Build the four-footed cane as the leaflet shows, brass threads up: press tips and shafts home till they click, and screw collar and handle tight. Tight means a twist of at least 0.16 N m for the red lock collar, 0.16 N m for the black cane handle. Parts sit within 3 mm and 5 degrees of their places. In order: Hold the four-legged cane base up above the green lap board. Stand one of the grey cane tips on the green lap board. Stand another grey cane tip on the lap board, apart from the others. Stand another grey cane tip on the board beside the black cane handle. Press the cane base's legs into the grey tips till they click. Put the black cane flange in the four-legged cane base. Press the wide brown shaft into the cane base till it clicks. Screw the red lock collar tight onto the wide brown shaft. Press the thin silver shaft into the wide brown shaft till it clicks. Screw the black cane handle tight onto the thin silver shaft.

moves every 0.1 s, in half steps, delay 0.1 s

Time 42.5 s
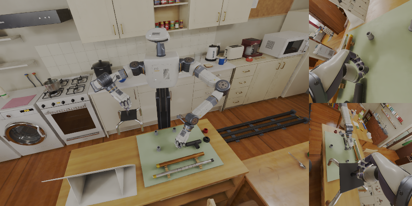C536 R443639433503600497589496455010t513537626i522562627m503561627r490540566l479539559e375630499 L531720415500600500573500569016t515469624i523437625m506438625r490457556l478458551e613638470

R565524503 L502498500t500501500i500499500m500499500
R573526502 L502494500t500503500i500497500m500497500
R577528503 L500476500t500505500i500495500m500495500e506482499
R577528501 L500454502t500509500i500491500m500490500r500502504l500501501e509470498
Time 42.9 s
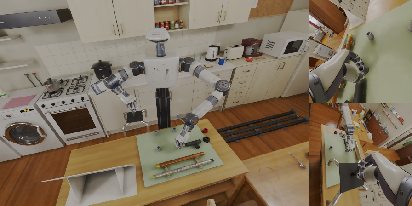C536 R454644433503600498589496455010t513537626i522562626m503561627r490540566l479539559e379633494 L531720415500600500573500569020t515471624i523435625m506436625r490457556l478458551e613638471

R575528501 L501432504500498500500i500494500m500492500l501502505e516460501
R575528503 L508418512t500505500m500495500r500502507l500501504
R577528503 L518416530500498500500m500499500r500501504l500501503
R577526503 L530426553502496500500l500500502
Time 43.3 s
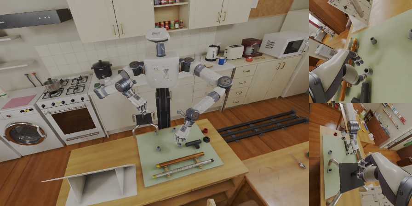C536 R470651433503600498589496455010t513537626i522562626m503561627r490540566l479539559e386638486 L531707415500600500572500569036t515479624i524428625m506427625r490459560l478460555e616630471

R577526503498502498500e540516465 L543446572r500500502
R576526505 L549468581500494500500l501500502
R575528505498500500500 L552480588500494500500r500500502
R575528503 L552486588500494500500r500500502l500500502
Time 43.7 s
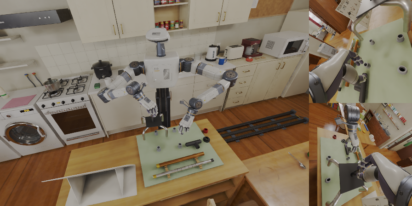C536 R486657433504600498589495454010t513537626i522562626m503561627r490540566l479539559e395642478 L540695429500600500570500572037t515479624i524428625m506427625r490459564l478460557e628625482

R573530500 L548488579502494500500l500500502
R571534502 L539492569502496500500
R557544501 L528494553r500501501
R538554502 L519496536500498500500
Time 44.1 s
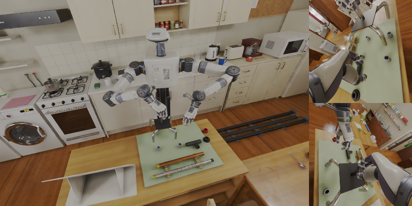C536 R502664433503600497589496454010t512537626i522562626m503561627r490540566l479539559e406646471 L550693445500600500567500574037t515479624i524428625m506427625r490459565l478460559e639624498

R516550501 L509498518
R504542501
R498530500
R500520500 L500500500
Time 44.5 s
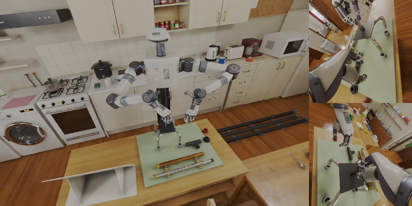C536 R507675433503600497589496454010t512537626i522562626m503561627r490540566l479539559e410652472 L552692450500600500566501575037t515479624i524428625m506427625r490460566l478460559e641623503

R500508502
hold
hold
hold
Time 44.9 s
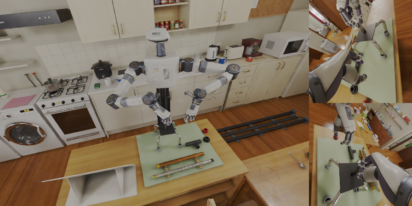C536 R507679433503600497589496454010t512537626i522562626m503561627r490540566l479539559e409654473 L552692450500600500566500575037t515479624i524428625m506427625r490460566l478460559e641623503

hold
hold
R502498500500502498500 L485494505500498500500t500496500i500504500m500504500e491494482
R504504499 L468488508500496500500e484500468
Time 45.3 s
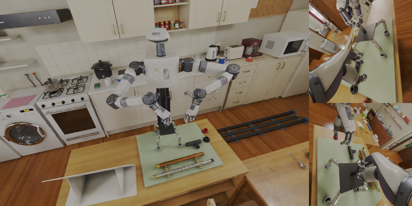C536 R507679433504600497589496454010t512537626i522562626m503561627r490540566l479539559e409654473 L552692450500600500566500575037t515479624i524428625m506427625r490460566l478460559e641623503

R502508498500502498500 L455486509500496500500t500496500m500504500e480504459
R500508500 L453488509500494500500t500497500i500504500m500504500e480510459
R500506502 L455486509500494500500t500497500m500504500
R500506502 L457486510500496500500t500497500i500503500m500504500
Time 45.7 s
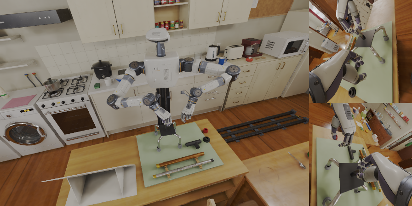C536 R507681433505600498588495453010t512537626i522562626m503561627r490540566l479539559e410655473 L544690452500600500564500577028t515475624i523432625m506432625r490460566l479460559e638623496

R500508502 L464488509500496500500t500497500i500504500m500504500
R500510502 L470492508t500497500m500504500
L483494503500498500500t500496500i500504500m500504500
R498510500 Lt500501500i500504500m500505500
